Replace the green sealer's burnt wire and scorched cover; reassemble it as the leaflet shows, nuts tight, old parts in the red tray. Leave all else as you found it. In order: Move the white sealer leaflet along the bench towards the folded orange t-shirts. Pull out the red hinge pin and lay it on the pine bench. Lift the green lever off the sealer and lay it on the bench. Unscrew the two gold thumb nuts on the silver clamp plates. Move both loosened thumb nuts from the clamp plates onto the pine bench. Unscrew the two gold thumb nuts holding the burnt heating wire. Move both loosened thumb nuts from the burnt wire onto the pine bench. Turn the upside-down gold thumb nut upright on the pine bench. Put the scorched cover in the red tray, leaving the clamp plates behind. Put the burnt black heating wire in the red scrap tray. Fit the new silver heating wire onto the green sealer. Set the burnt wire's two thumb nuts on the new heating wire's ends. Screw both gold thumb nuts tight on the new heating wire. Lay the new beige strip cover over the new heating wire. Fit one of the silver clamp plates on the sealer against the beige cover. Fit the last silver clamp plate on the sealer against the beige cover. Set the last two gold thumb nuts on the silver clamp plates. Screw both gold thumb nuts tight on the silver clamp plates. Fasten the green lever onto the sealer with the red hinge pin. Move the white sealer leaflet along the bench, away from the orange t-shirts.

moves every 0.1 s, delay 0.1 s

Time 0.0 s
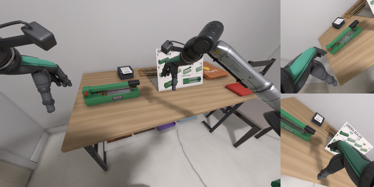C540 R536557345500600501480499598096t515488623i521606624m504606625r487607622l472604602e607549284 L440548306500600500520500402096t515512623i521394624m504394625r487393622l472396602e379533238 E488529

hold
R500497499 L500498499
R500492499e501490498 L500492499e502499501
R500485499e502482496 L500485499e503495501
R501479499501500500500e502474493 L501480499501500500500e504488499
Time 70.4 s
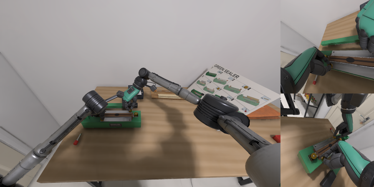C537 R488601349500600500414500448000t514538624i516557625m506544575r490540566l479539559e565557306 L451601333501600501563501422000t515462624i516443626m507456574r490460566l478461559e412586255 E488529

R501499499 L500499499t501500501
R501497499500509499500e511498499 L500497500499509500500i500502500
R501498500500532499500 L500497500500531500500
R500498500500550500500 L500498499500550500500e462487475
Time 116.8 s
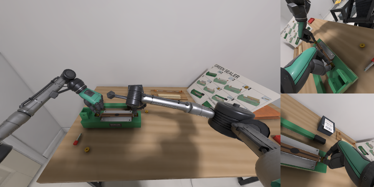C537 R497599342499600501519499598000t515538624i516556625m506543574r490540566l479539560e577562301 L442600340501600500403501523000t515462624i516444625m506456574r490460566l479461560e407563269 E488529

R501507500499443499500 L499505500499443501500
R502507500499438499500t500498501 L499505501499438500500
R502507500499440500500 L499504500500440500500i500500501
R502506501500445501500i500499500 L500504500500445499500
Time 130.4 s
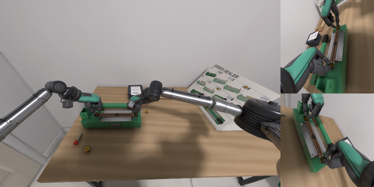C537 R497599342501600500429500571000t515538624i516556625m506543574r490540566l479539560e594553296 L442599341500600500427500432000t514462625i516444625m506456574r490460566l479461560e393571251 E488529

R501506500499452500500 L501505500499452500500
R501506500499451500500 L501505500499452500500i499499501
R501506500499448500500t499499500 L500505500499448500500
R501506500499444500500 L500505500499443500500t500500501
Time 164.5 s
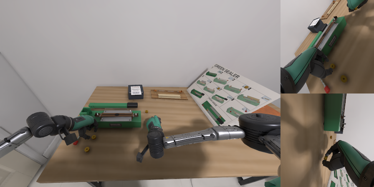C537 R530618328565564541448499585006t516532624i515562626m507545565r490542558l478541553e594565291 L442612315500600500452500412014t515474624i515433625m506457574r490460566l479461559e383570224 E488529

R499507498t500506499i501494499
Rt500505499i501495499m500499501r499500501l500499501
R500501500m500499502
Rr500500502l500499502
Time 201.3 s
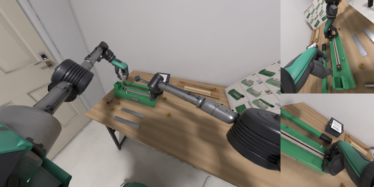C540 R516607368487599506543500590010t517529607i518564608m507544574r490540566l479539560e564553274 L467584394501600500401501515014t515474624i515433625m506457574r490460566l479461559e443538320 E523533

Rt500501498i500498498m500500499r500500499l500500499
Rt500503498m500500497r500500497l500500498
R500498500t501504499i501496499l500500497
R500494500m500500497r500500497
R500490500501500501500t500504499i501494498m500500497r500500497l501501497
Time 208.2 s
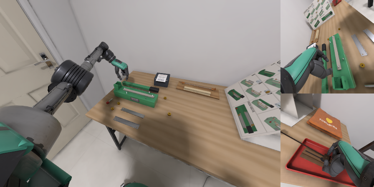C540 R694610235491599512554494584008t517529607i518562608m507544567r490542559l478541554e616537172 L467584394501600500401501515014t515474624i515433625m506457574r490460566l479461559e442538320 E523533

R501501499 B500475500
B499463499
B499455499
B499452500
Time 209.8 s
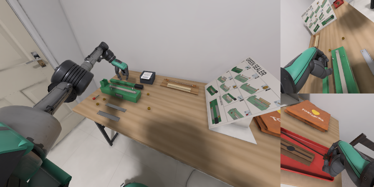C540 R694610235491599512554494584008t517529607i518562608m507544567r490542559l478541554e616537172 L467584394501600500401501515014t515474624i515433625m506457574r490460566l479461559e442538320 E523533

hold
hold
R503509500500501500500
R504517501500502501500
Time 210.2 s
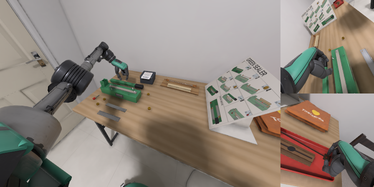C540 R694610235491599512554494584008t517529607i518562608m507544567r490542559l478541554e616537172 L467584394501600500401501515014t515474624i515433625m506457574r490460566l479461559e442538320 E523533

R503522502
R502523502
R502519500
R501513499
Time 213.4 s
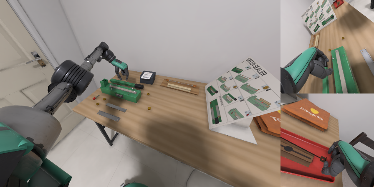C540 R695612235491599512555495583017t516524607i517570608m507544574r490541565l478540558e618538175 L467584394501600500401501515014t515474624i515433625m506457574r490460566l479461559e442538320 E523533

Rt501500500
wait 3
R491494505
R480489510
R467488514500501500500
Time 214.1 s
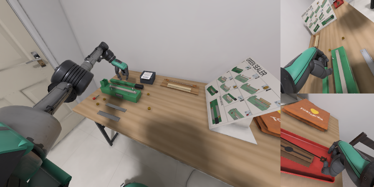C540 R694611236491599512555495583017t517524607i517570608m507544574r490540566l479540559e617537173 L467584394501600500401501515014t515474624i515433625m506457574r490460566l479461559e442538320 E523533

R457490518499503499500
R452493522499504499500e485488477
R450496523498504499500e488488483
R450499523498504500500
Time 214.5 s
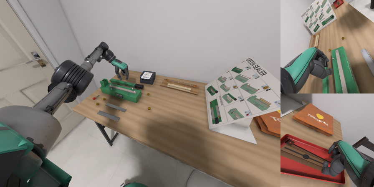C540 R678607243493599511558495581017t517524607i517570608m507544574r490540566l479540559e611533163 L467584394501600500401501515014t515474624i515433625m506457574r490460566l479461559e442538320 E523533

R451499522498504500500
R451500522498504500500
R450498523498504499500
R450498523498505499500
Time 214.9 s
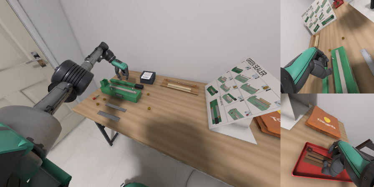C540 R655607254495600508563497577017t517524607i517570608m507544574r490540566l479540559e608527160 L467584394501600500401501515014t515474624i515433625m506457574r490460566l479461559e442538320 E523533

R451499522498505499500e503507503
R452499522498505500500e506510506
R451499522498504500500
R451499522498504499500
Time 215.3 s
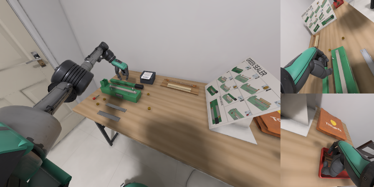C540 R637606261497600506568498573017t517524607i517570608m507544574r490540566l479540559e609529161 L467584394501600500401501515014t515474624i515433625m506457574r490460566l479461559e442538320 E523533

R451499523498504499500
R451499522498504499500
R451499522498504499500
R451499522498504499500
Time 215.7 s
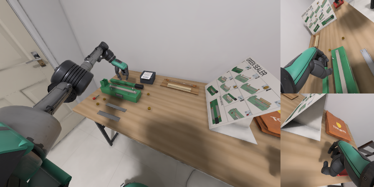C540 R617605270499600504572498569017t517524607i517570608m507544574r490540566l479540559e616533170 L467584394501600500401501515014t515474624i515433625m506457574r490460566l479461559e442538320 E523533

R453500521498504499500
R462500516498503500500
R473500511498503500500
R486499506
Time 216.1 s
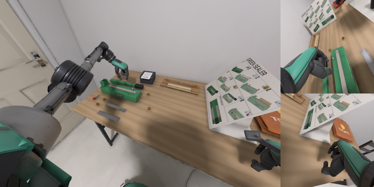C540 R597605279500600501576499564017t517524607i517570608m507544574r490540566l479540559e623541192 L467584394501600500401501515014t515474624i515433625m506457574r490460566l479461559e442538320 E523533

hold
hold
hold
hold
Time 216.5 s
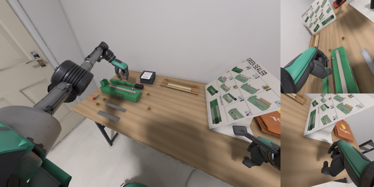C540 R594605280500600501577499564017t517524607i517570608m507544574r490540566l479540559e623542194 L467584394501600500401501515014t515474624i515433625m506457574r490460566l479461559e442538320 E523533

R500500500
R500501501
hold
R500500500
hold
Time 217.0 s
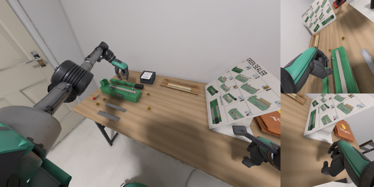C540 R595605280500600501577500564017t517524607i517570608m507544574r490540566l479540559e623542194 L467584394501600500401501515014t515474624i515433625m506457574r490460566l479461559e442538320 E523533

hold
R501486502
R502472504
R503461506
R503456507
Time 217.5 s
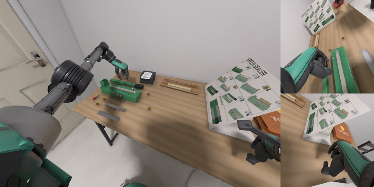C540 R595598281500600501577499564017t517524607i517570608m507544574r490540566l479540559e623541194 L467584394501600500401501515014t515474624i515433625m506457574r490460566l479461559e442538320 E523533

R504453508e501488506
R504453508e501487508
R504452508
R503453507
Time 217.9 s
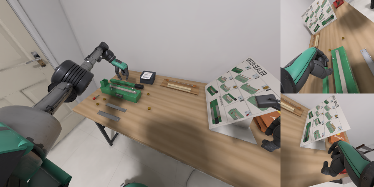C540 R597579285500600501577499564017t517524607i517570608m507544574r490540566l479540559e623536195 L467584394501600500401501515014t515474624i515433625m506457574r490460566l479461559e442538320 E523533

R503453507
R503454508
R503461507
R503469505
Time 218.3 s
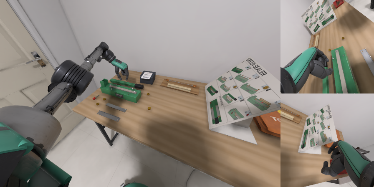C540 R598559288500600501577499564017t517524607i517570608m507544574r490540566l479540559e624533200 L467584394501600500401501515014t515474624i515433625m506457574r490460566l479461559e442538320 E523533

R502483502
R500494500
R500499500
hold
B500500501
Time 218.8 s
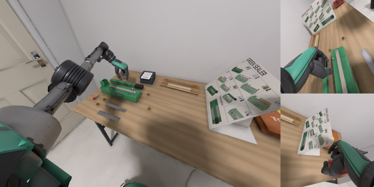C540 R599553289500600501577500564017t517524607i517570608m507544574r490540566l479540559e624531204 L467584394501600500401501515014t515474624i515433625m506457574r490460566l479461559e442538320 E523533

B503503508
B509509520
B515517535
B520523549
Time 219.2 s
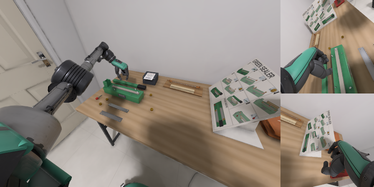C540 R599553289500600501577499563017t517524607i517570608m507544574r490540566l479540559e623531202 L467583395501600500401501515014t515474624i515433625m506457574r490460566l479461559e443538321 E523533

B525528561
B528532569
B529535574
B530536576
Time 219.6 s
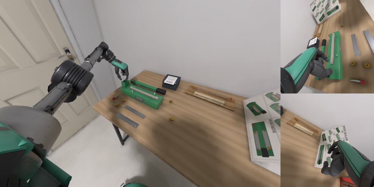C540 R599554289500600501577500564017t517524607i517570608m507544574r490540566l479540559e624531198 L467584394501600500401501515014t515474624i515433625m506457574r490460566l479461559e446538319 E523533

B530535575
B528533570
B524529561
B520523550
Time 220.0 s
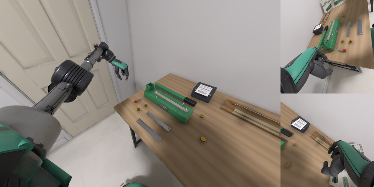C540 R599554289500600500577500564017t517524607i517570608m507544574r490540566l479540559e625531198 L467585394501600499401501515014t515474624i515433625m506457574r490460566l479461559e445538318 E523533

B515517538
B510510523
hold
hold
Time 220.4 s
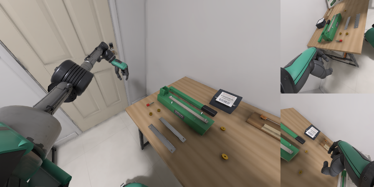C540 R599553289500600500577500564017t517524607i517570608m507544574r490540566l479540559e625531203 L467585394502600499401502515014t515474624i515433625m506457574r490460566l479461559e443538319 E523533

hold
hold
hold
hold
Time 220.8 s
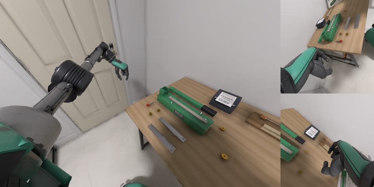C540 R599553289500600501577500563017t517524607i517570608m507544574r490540566l479540559e624531204 L467584394501600500401501515014t515474624i515433625m506457574r490460566l479461559e442538320 E523533

hold
hold
hold
hold
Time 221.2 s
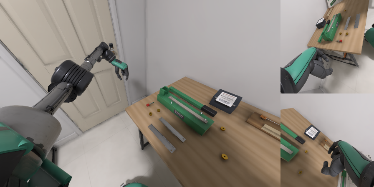C540 R599553289500600501577500564017t517524607i517570608m507544574r490540566l479540559e624531204 L467584394501600500401501515014t515474624i515433625m506457574r490460566l479461559e442538320 E523533

E499500
E485500
E458500
E425501
E400501
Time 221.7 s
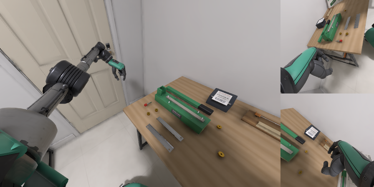C540 R593553297500600501571500570017t517524607i517570608m507544574r490540566l479540559e626531214 L452584391501600500400501506014t515474624i515433625m506457574r490460566l479461559e434538314 E518533

E393501
E408501
E440501
hold
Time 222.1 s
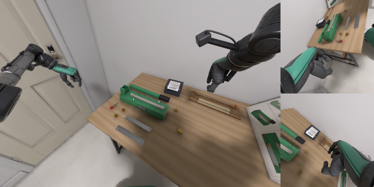C541 R561553326500600501541500591017t517524607i517570608m507544574r490540566l479540559e622531261 L396584362501600500405501470014t515474624i515433625m506457574r490460566l479461559e407538284 E496533

hold
hold
hold
hold
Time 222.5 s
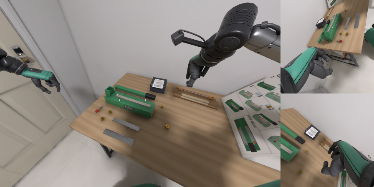C541 R551553332500600501531500595017t517524607i517570608m507544574r490540566l479540559e618531274 L383584350501600500408501460014t515474624i515433625m506457574r490460566l479461559e402538274 E490533

hold
R510506505
R521512511500501501500
R532518515501502502500
R538522518501502502500
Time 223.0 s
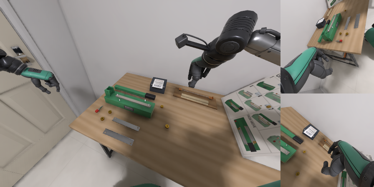C541 R556556335499600500532500595017t517524607i517570608m507544574r490540566l479540559e620532271 L383584350501600500408501460014t515474624i515433625m506457574r490460566l479461559e402538274 E490533

R541524520501502501500
R540523520501502501500
R540523520501502502500
R540523520501502502500
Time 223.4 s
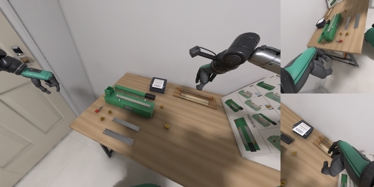C541 R573566343497600501534500594017t517524607i517570608m507544574r490540566l479540559e624534260 L383584350501600500408501460014t515474624i515433625m506457574r490460566l479461559e402538274 E490533

R541523520502502502500
R541523520
R541524520501502501500
R540524520501502502500
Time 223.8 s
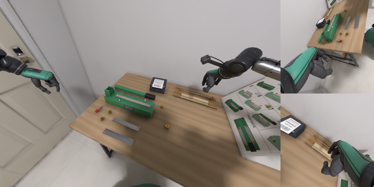C541 R592577353494600502537500593017t517524607i517570608m507544574r490540566l479540559e626534253 L383584350501600500408501460014t515474624i515433625m506457574r490460566l479461559e402538274 E490533

R540523521501502502500
R540523520501502502500
R539523521502502501500
R540524521502502501500
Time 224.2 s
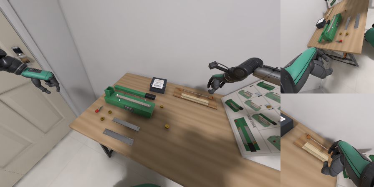C541 R608587362492600503539500592017t517524607i517570608m507544574r490540566l479540559e626535255 L383584350501600500408501460014t515474624i515433625m506457574r490460566l479461559e402538274 E490533

R540524521501502501500
R540524520501502502500
R539524520502502502500
R539523521502503501500
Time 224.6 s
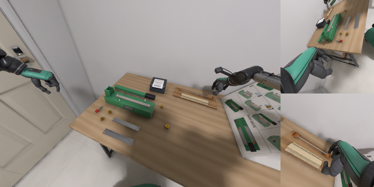C541 R623596369489599504541501591017t517524607i517570608m507544574r490540566l479540559e625537259 L383584350501600500408501460014t515474624i515433625m506457574r490460566l479461559e402538274 E490533

R538524521501503501500e488508525
R534525519501502501500e487508526 Le500500500
R521523512
R508522505
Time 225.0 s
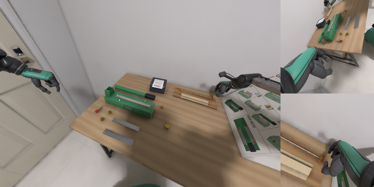C541 R638608377487599505544501590017t517524607i517570608m507544574r490540566l479540559e619542270 L383584350501600500408501460014t515474624i515433625m506457574r490460566l479461559e402538274 E490533

R500513501
hold
hold
R500500500
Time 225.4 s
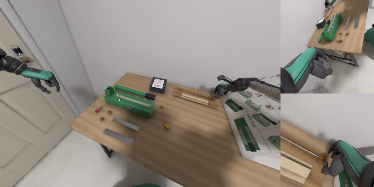C541 R638611377488599506544500590017t517524607i517570608m507544574r490540566l479540559e619543271 L383584350501600500408501460014t515474624i515433625m506457574r490460566l479461559e402538274 E490533

hold
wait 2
R499507500
R498515499
R499518500500501500500
